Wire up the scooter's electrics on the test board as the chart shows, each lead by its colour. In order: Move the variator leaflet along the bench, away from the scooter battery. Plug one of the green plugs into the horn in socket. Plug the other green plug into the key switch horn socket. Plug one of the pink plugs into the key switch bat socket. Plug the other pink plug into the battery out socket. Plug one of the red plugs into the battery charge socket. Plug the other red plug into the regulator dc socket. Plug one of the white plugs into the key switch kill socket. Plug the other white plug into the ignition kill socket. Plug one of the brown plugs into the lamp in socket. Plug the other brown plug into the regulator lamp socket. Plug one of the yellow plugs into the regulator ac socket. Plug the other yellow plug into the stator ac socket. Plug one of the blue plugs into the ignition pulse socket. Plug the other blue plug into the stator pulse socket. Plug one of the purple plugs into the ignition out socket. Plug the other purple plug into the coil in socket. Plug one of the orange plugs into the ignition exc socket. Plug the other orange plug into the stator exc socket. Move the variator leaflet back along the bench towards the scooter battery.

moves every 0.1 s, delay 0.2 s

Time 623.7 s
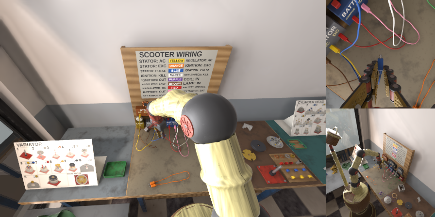C540 R498672385513598513575499434011e526546296

R488480511501480500500
R487479511501479501500
R488480511500480501500
R488480511500480500500
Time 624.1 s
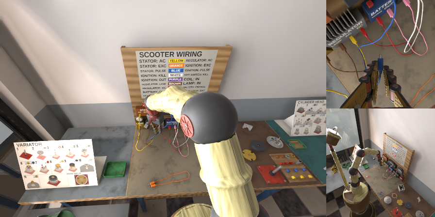C540 R492664389509598516590499457011e526545295

R488479512500480500500
R488481511500480500500
R489483513501482501500
R491487515501484501500
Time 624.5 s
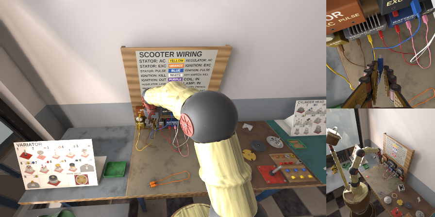C540 R486656395503598518599499488011e525545296

R494494519500488501500
R496501521500493500500
R497506522500497500500
R499507520501499500500
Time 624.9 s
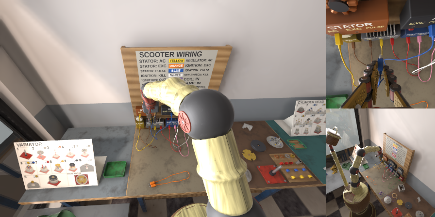C540 R483653401500598518600499504011e524547301

R501506514
R502503508
hold
hold
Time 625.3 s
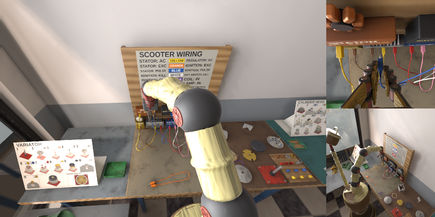C541 R482656408500598518600499506011e522550305

hold
hold
R501499504500499500500
R501498508
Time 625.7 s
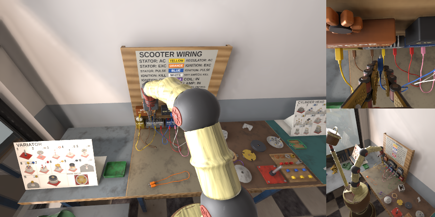C540 R482656409500598519600499506011e522550306

R501498511500499500500
R501499510500499500500
R501498510
R501499510501500500500
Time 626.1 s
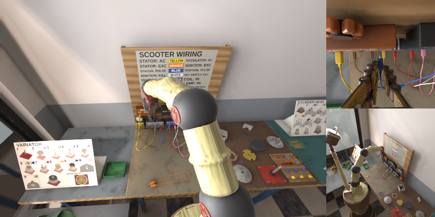C541 R482657412500598519600499507011e521552309

R501499513502500500500
R501499516503500501500
R500499519504500501500
R500500519
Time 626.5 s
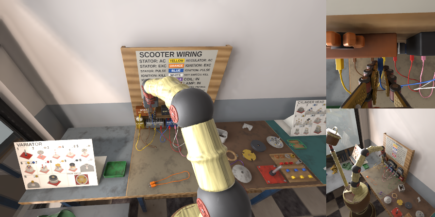C540 R482657416500598519600499508011e520554314

R500500520
R500500518
R500499508504500501500
R501499499502500501500
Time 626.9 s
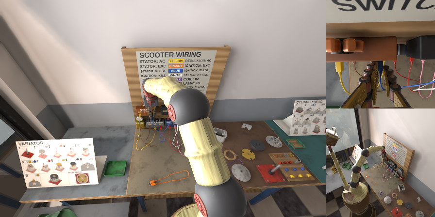C540 R481656420500598517600499508011e519556319

R501499497
hold
hold
hold
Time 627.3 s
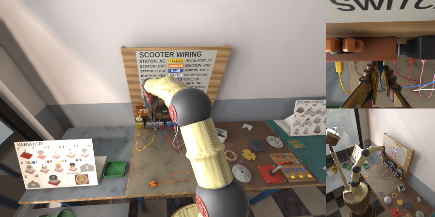C540 R482657416499598518600499508011e521553312

R501498499501501500512
hold
R501498499500500500500
hold
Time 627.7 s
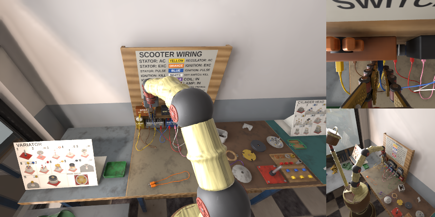C540 R482657416499598519600499508011e521553311

hold
hold
hold
R502497497
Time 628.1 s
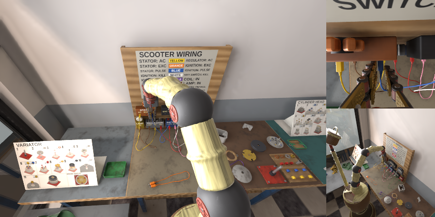C541 R482656415499598519600499508024e521553311

R502494495
R502488490
R502481483
R506478474500499500500
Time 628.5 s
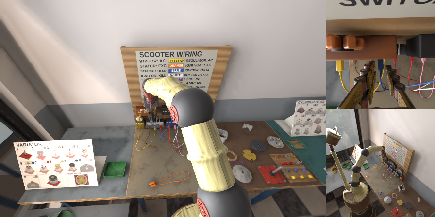C541 R482656414499598519600499508023e521552309

R511480467500496500500
R519487464500492500500
R527496465500487500500
R535505467499484500500
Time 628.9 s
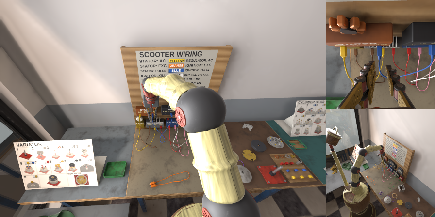C540 R485648404499598519599499512023e526545298

R540511470499481500500
R542513471499480500500
R543515471499479500500
R543514471499479499500
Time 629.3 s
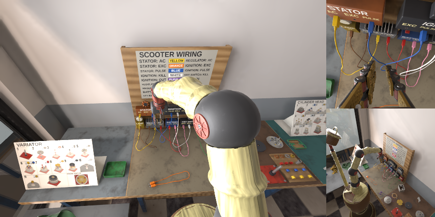C540 R498651392494598518594499534023e534541287

R543515471499479499500
R542514471500479499500
R542514471500479500500
R542514471500479500500
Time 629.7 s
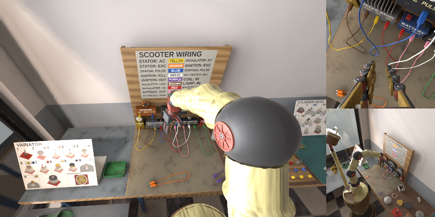C540 R514658381489598515580500559023e540539279

R543514471499479499500
R543515471499479499500e508499495
R542514472500479499500e508499496
R542515471500479499500e508500497
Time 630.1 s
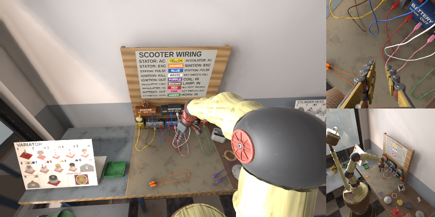C540 R531664370485598512560499580023e544538274

R542515471500479498500e508502498
R542514471499479499500e508503500
R542514471499479499500e509503502
R542515471499479499500e509502504
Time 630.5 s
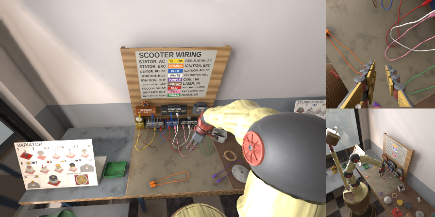C540 R547671359483598507535499594023e547539272

R542515471500478498500e510502505
R543515471500478498500
R543515471500479499500
R542515471500479499500
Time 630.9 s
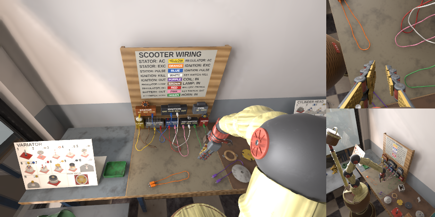C540 R564677348482598502506499600023e551540273

R542515471500479498500
R539513473499480498500
R535511476499482498500
R527509481499486499500
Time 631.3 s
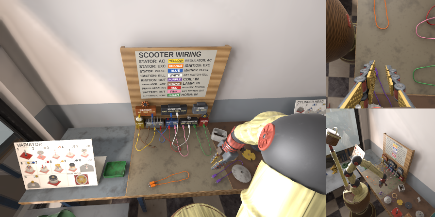C540 R581683337482598498478498597023e556542276

R519506486500490499500
R510502493
R504500497500498498500
hold
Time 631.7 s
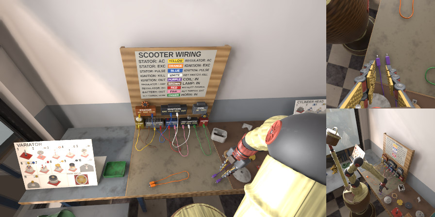C540 R590687330483598494461498592023e560543277

hold
hold
R499498499500500500500
R499500499
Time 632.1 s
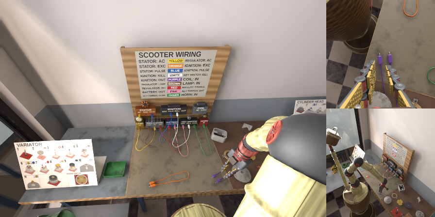C540 R591687330484599494460499592023e560543277

R499506499500499500500
R499515499500498500500
R498527498500496500500
R497535498500496500500
R498537498500497500500
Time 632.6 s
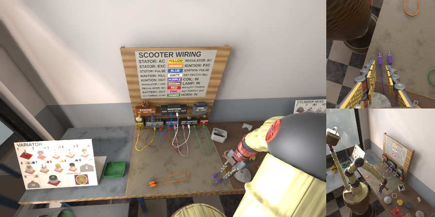C540 R591693330484599493458499591023e562545281

R498532498
R499525498
R499518499
R499511499
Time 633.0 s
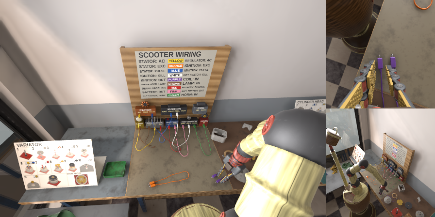C540 R590706330484598492455500589023e568551289

R499506499
hold
R499503499500499500477
hold
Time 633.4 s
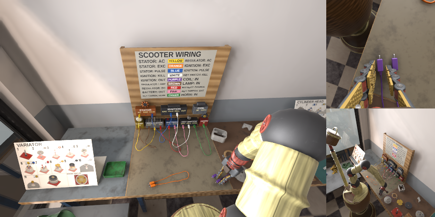C540 R591710330485599493455500590023e570553292

R499503499501500501500
hold
R499503499501500501500
hold
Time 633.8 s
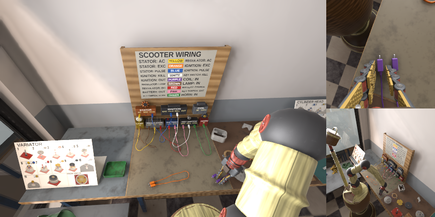C540 R591710330485599492455500589020e569553292

hold
hold
hold
hold
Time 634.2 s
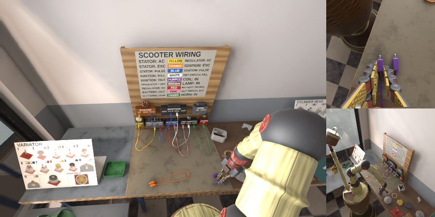C540 R590710330485599492455500589012e569553292

hold
hold
R499498500
R499493500
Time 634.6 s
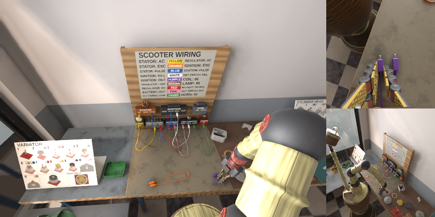C540 R590710330485599492455500589011e569553292

R499482499
R499469498
R497458499500501500500
R493454500500503500500
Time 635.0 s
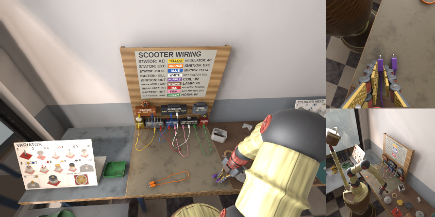C540 R590706329485599493455499589011e566550286

R486458502499507501500
R478466503499511501500
R470476505499516501500
R464483506500519501500
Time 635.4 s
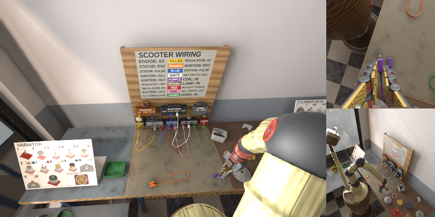C540 R587690331484599494461499592011e558543277

R461486506500520501500
R461487506500520501500
R460487506500521501500
R461487507501521501500
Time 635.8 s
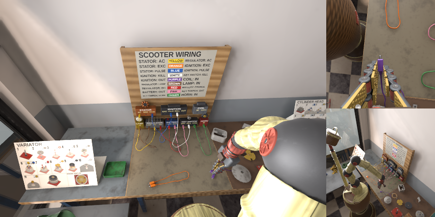C540 R571682333483599498489500599011e550540269

R462487508501521501500
R465487510501521501500
R470487515500521501500
R476486521500521501500
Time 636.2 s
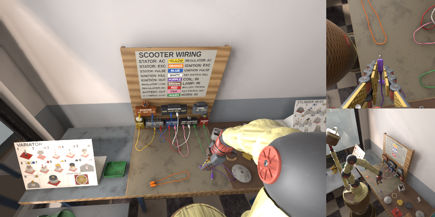C540 R558678336484599503514499599011e546538262

R484485529500521502500
R490485534501521502500
R494484537501521501500
R495484538501521500500
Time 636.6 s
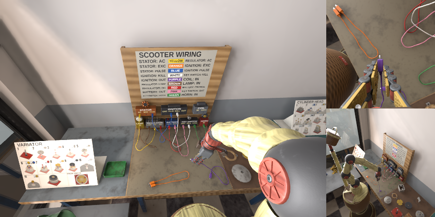C540 R549673347484598508545500589011e545537263

R495484537501521500500
R495484537501520500500
R495484537501520501500
R495484537500521501500
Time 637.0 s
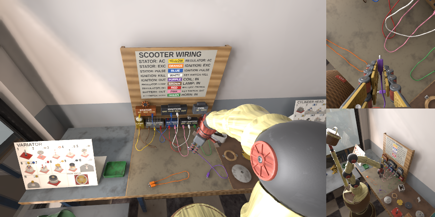C540 R546667360487598512566499575011e545537270

R495484537500521500500
R495484537501521500500
R495484537501520500500
R495484537501520500500
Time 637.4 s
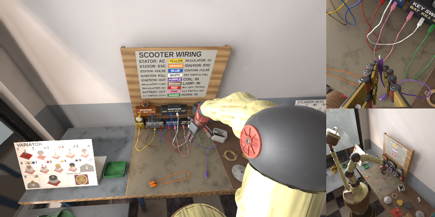C540 R544661375491599515584500554011e545538278

R495484537501520500500
R495485537501520500500
R496486535501519500500
R496490534501516500500
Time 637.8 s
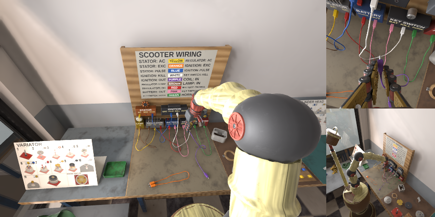C540 R542656391496598517596499528011e544539287

R497496532501512500500
R498502530501508500500
R499507526
R499507521
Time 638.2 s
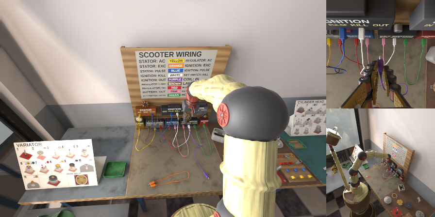C540 R540653404499598518600499508011e543543297

R499506514
R499503508
hold
R500498500
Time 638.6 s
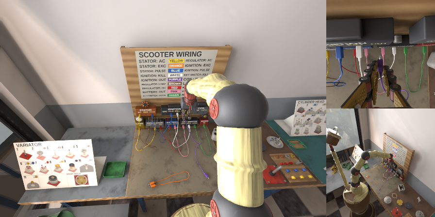C541 R540656412500598518600499506011e543546303

hold
hold
hold
R500499503
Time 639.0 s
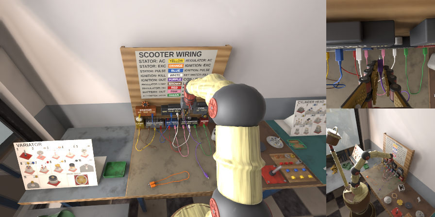C540 R540656413500598519600499506011e543546304

R500499507500499500500
R500500510
R500500510500499500500
R499499510
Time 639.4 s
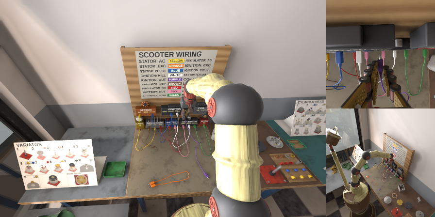C540 R540657416500598519600499507011e543547306

R499498510501500500500
R499500512502500500500
R499500516503500501500
R499500519
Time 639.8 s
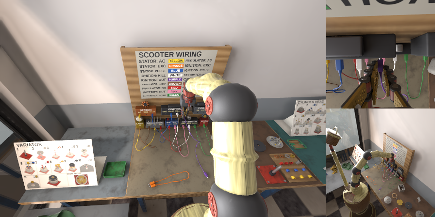C540 R539657421500598519600499508011e542549311

R499500519504500500500
R499501520
R499501518
R500500509504500501500
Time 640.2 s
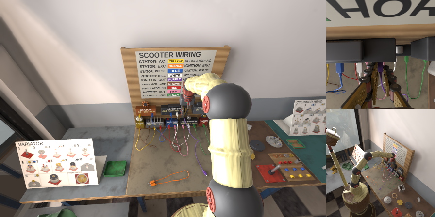C540 R539657424500598518600499508011e542551317

R500500500502500501500
R500499498
R500499498
hold
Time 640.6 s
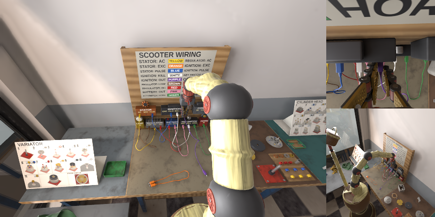C540 R539657421499598518600499508011e542549312

hold
R500499499501500500512
hold
hold
hold
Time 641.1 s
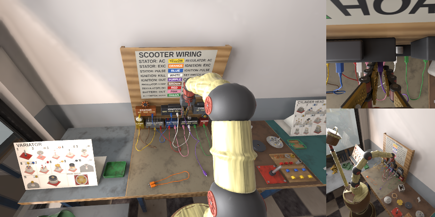C540 R539657420499598519600499508011e542549310

R500499498500500500500
hold
hold
hold
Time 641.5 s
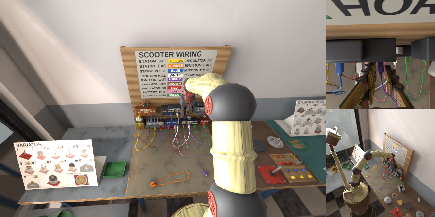C541 R539657420499598519600499508023e543549309

R500497498
R500494496
R501489491
R501483484
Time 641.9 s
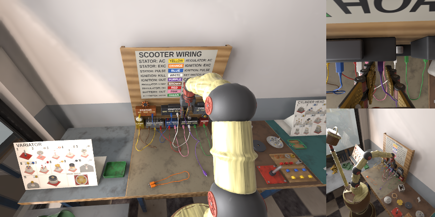C541 R539656419499598519600499508023e543548309

R502479477500501500500
R503479471500503500500
R504484469500507500500
R505491470500511500500
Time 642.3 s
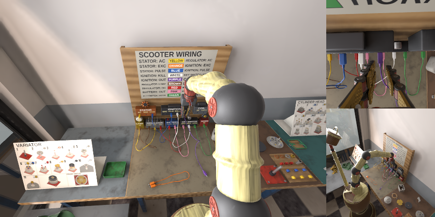C541 R540651413499598519600499507023e543544300

R505499475499515500500
R506505480499518500500
R507508484499520500500
R507509484499520500500
